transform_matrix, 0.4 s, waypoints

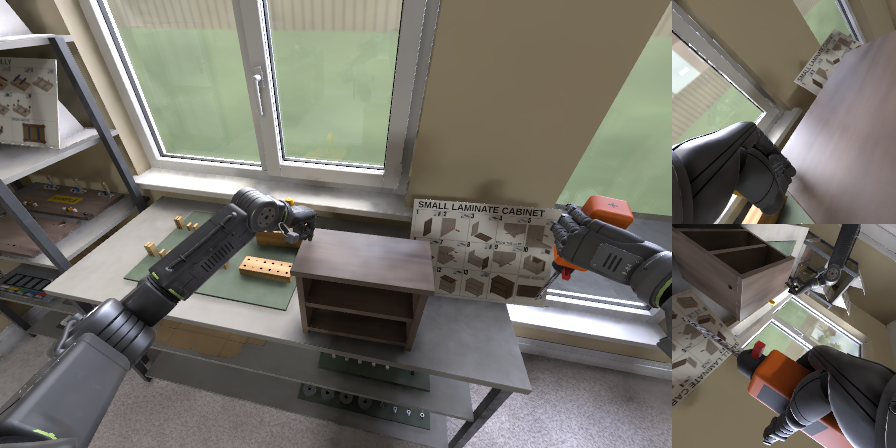R 536 -270 1208, 95 -25 -19, 24 97 -4, 38, tips 5 3 106, 17 61 109, 3 45 101, -10 45 98, -27 63 93. L 651 194 1019, 18 -8 -98, -89 41 -20, 0, tips 18 -36 68, 15 -37 103, 5 -37 62, -8 -34 56, -19 -32 50. Base. Head 12 38. Camera 139 17 1483, 77 16 -62, 21 -98 0
right matrix: -0.192 0.243 0.951 0.536 0.007 0.969 -0.246 -0.270 -0.981 -0.040 -0.187 1.208; gripper: 0.038; thumb: 0.005 0.003 0.106; index: 0.017 0.061 0.109; middle: 0.003 0.045 0.101; ring: -0.010 0.045 0.098; little: -0.027 0.063 0.093
left matrix: -0.422 -0.888 0.183 0.651 -0.907 0.414 -0.082 0.194 -0.003 -0.200 -0.980 1.019; gripper: 0.000; thumb: 0.018 -0.036 0.068; index: 0.015 -0.037 0.103; middle: 0.005 -0.037 0.062; ring: -0.008 -0.034 0.056; little: -0.019 -0.032 0.050
base: 0.000 0.000 0.000
head: 0.209 0.663

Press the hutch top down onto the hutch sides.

right matrix: -0.192 0.243 0.951 0.535 0.008 0.969 -0.246 -0.270 -0.981 -0.040 -0.188 1.208; gripper: 0.023; thumb: 0.003 0.021 0.107; index: 0.016 0.042 0.106; middle: 0.004 0.034 0.094; ring: -0.009 0.035 0.093; little: -0.027 0.062 0.093
left matrix: -0.422 -0.888 0.183 0.650 -0.907 0.414 -0.083 0.194 -0.002 -0.201 -0.980 1.000; thumb: 0.018 -0.037 0.067; index: 0.015 -0.039 0.104
